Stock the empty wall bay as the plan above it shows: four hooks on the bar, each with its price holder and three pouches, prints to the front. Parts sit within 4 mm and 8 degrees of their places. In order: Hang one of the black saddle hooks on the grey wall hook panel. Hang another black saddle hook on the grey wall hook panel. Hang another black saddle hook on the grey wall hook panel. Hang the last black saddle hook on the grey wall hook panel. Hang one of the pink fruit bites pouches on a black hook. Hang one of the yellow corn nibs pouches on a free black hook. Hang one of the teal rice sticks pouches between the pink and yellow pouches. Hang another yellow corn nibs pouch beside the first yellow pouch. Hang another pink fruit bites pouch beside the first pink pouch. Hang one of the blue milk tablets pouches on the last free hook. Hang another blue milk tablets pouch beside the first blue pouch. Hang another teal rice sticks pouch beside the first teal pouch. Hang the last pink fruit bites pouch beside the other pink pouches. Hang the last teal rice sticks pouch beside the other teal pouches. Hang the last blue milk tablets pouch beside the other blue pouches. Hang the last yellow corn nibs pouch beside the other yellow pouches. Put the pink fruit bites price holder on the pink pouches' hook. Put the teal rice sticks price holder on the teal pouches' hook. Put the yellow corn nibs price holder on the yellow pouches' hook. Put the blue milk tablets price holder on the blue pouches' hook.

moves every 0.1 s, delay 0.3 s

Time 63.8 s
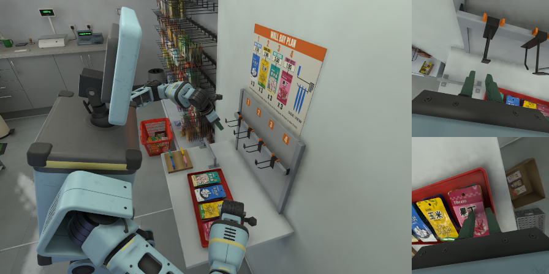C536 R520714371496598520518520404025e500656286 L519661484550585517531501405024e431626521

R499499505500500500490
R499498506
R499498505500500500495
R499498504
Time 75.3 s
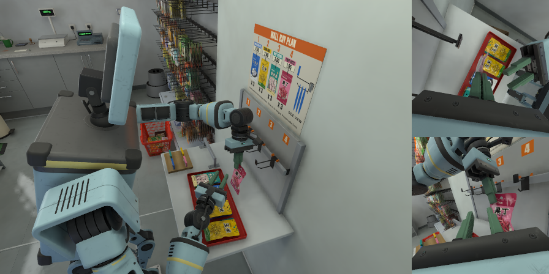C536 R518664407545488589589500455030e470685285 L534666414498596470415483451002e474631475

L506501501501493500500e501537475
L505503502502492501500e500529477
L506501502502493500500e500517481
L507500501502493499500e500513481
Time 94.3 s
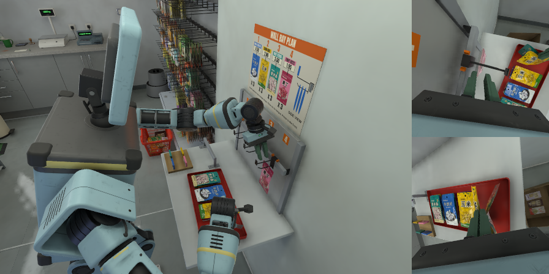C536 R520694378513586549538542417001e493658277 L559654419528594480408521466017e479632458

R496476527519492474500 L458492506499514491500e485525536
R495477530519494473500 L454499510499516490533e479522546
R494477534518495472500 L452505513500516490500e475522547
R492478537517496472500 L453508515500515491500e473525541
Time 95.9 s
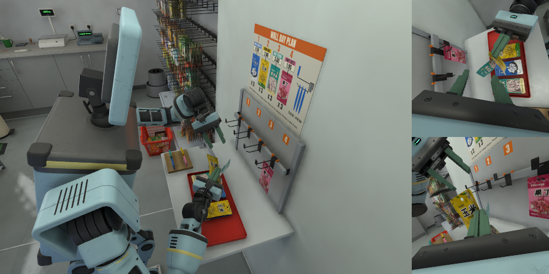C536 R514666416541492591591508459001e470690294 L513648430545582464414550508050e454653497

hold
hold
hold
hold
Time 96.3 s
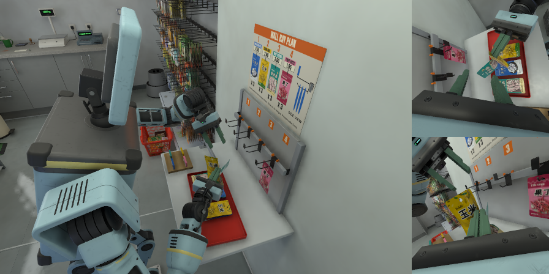C536 R514666416541492591591508459001e470689294 L513648430544582464414550508050e454653497

hold
hold
hold
hold
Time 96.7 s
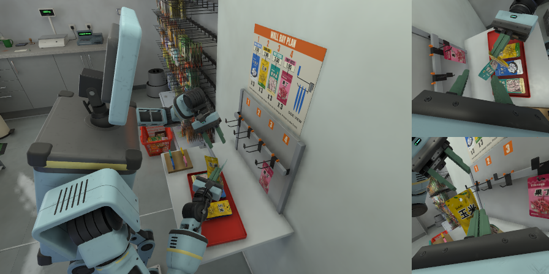C536 R514666416541492591591508459001e470689294 L513648430544582464414550508050e454653497

hold
hold
hold
hold
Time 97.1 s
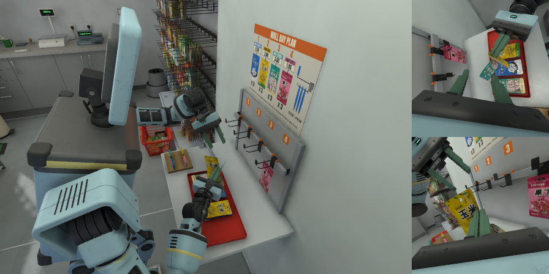C536 R514666416541492591591508459001e470689294 L513648430544582464414550508050e454653497

hold
hold
hold
hold
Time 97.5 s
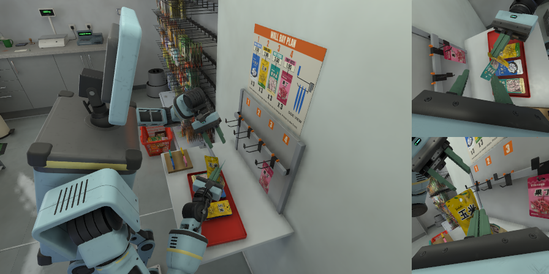C536 R514666416541492591591508459001e470689294 L513648430544582464414550508050e454653497

hold
hold
hold
hold
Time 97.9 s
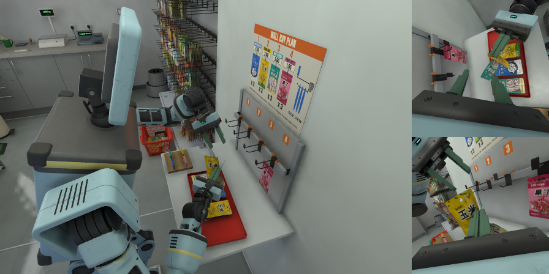C536 R514666416541492591591508459001e470689294 L513648430544582464414550508050e454653497

hold
hold
hold
hold
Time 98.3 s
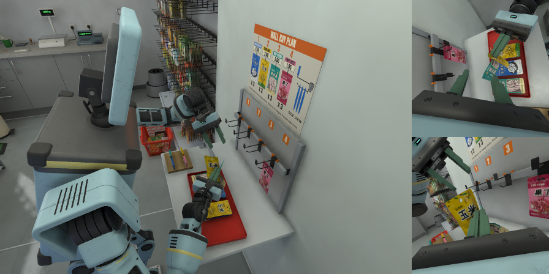C536 R514666416541492591591508459001e470689294 L513648430544582464414550508050e454653497

hold
hold
Re505496498
Re509493496
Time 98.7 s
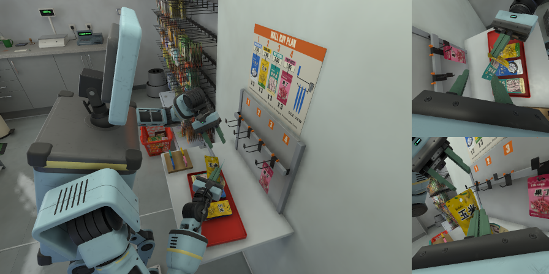C536 R514666416541492591591508459001e470689294 L513648430544582464414550508050e454653497

R500501500e510492496
Re508494497
R499500500500505500500 L498501500499499504500
R497500500500510500500 L496503501497497510500e502491503
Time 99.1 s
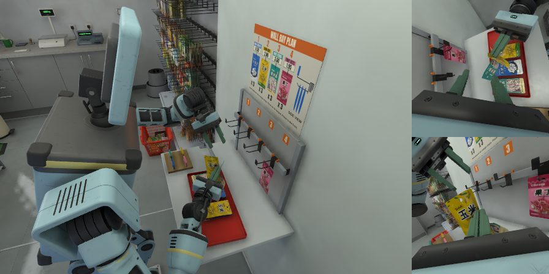C536 R513666416541492591591508459001e472688293 L513647430545582464414550508050e454653497

R495500500500518500500 L493506501495495518500e503485506
R494500499500524499500 L492507501493493523500e503481507
R492500497500527500500 L490508501492492526500e504485503
R493499496500527500500e434521550 L490507501493492526500e503486503
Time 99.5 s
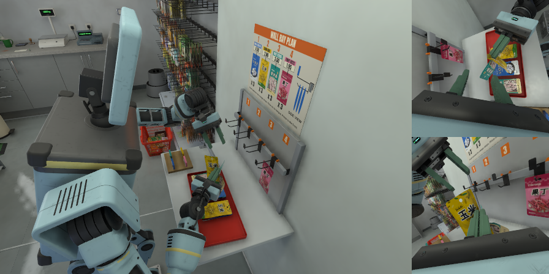C536 R513666416548492588588508453001e470690294 L512648430539584463411544505050e454651497

R494500496500522500500 L492511498494493522500e502493501
R496500497500516500500 L495513495495495516500
L497519490497498510500
R499500500500503500500 L498517491499499504500
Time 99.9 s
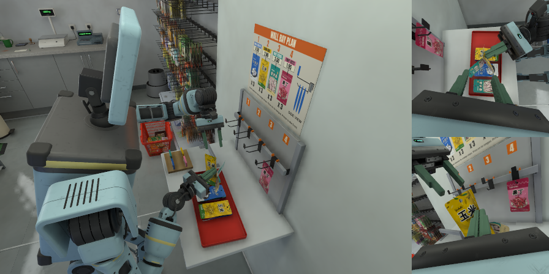C536 R511666415573492568568508427001e444702313 L509651431515589457401514493050e456645499

L500509495
hold
hold
hold
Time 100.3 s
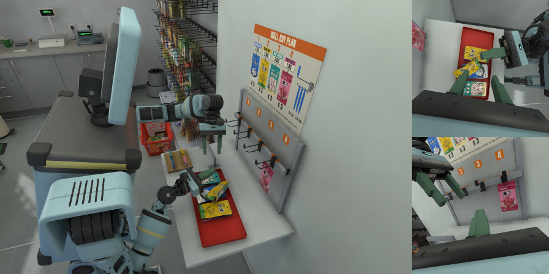C536 R509666413585492552553508415000e433703321 L507658428499588452401492487050e456647497

hold
hold
L500507496500500500460
L499513493500500500460
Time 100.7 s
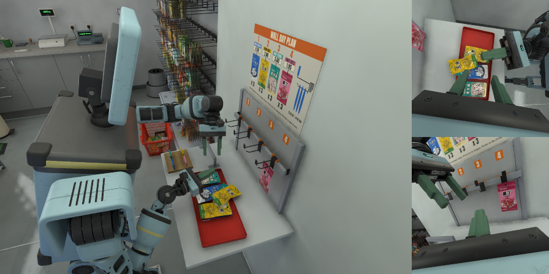C536 R509666414585492552552508415000e433703321 L507659427500588452401492487050e456648497

L499511494500500500460
L500503498500500500463
L500500500
hold
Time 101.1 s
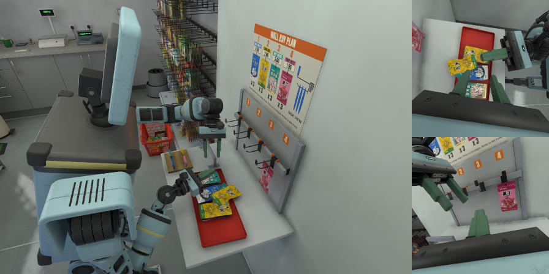C536 R509666414585492552552508415000e433703321 L506662426500588452401492487037e456649497

hold
hold
hold
hold
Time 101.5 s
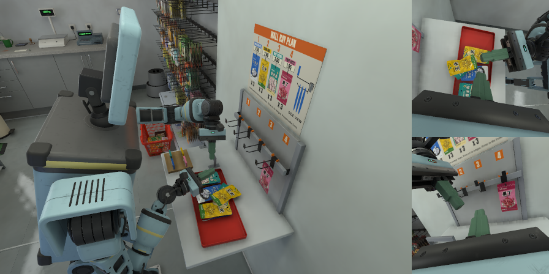C536 R509666414585492552552508415000e433703321 L506663425500588452401492487000e456650496

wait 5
R503505493499499505532
R506511485497498510500
R512518478495495517500e533496471
R518524476494493524500e546492465
R522528481493492527500e562485467
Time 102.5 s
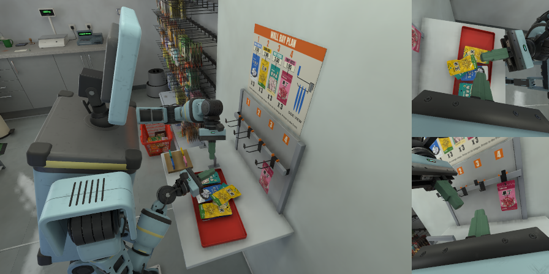C536 R510667412585495552553509415000e434703320 L506663425500588452401492487000e456650496

R524531489493492529500e569478473
R527532498492491531500e563476487
R529531505493491532500e554477502
R527532512493491532500e547480513
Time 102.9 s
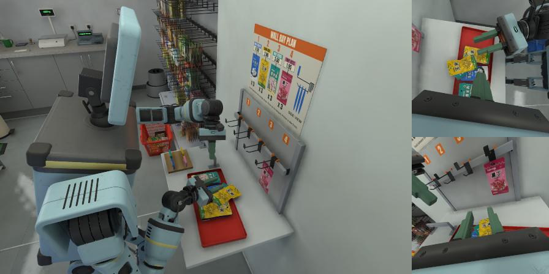C536 R517677404576525559556519420032e452700307 L506662425500588452401492487000e456650496

R525532516494490532500e542481521
R522530518495490531500e537481527
R519529518495490530500e532482532
R512524515496492525500
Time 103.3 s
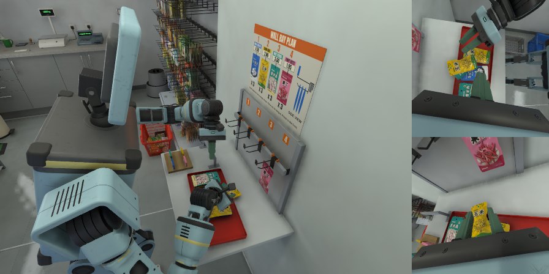C536 R527689405553557563555534423032e476690306 L506663425500588452401492487000e456650496

R507516510498495518500
R503509505499497510500
hold
hold
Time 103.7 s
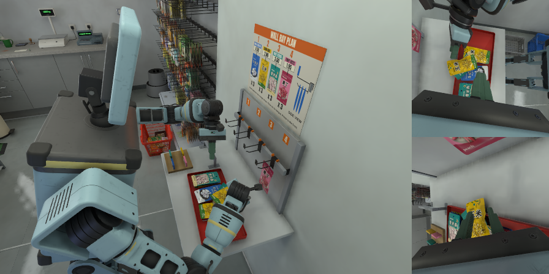C536 R536703413508579561546551428032e490683318 L506663425500588452401492487000e456650496

hold
R500504502
R500508505
R500513509
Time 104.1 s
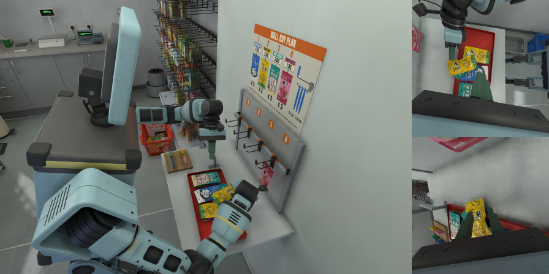C536 R537705415500580561543555429032e492681322 L506663425500588452401492487000e456650496

R500516511
R500515511
R500512509
R500508507
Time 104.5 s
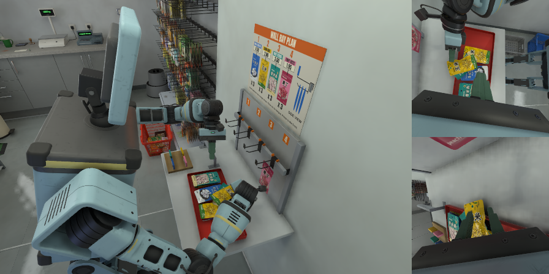C536 R537708417500580561543555428032e491682323 L506663425500588452401492487000e456650496

R500506504
hold
hold
R500500500500500500476
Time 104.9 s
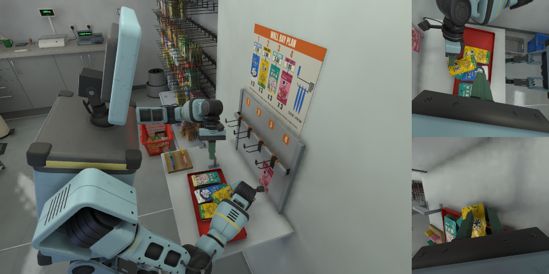C536 R537714421500579561543555429032e491682327 L506663425500588452401492487000e456650496

hold
hold
hold
hold
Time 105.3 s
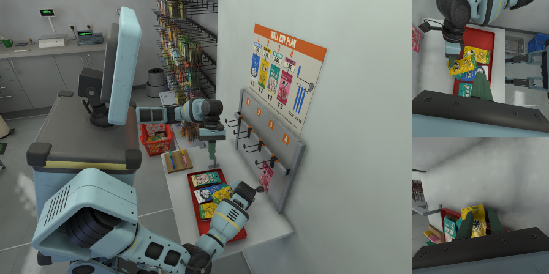C536 R537714421500579561544555428032e490683327 L506663425500588452401492487000e456650496

hold
R500500500500500500495
hold
hold
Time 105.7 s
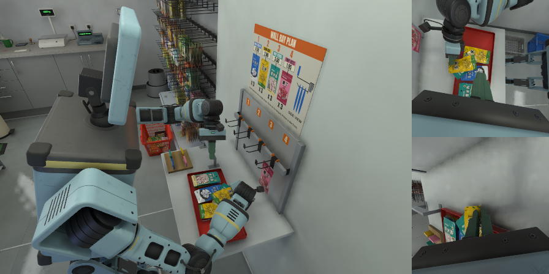C536 R537714421500580561544555428006e490683327 L506663425500588452401492487000e456650496

hold
R500499500
R499497499
R498493498
R497488496
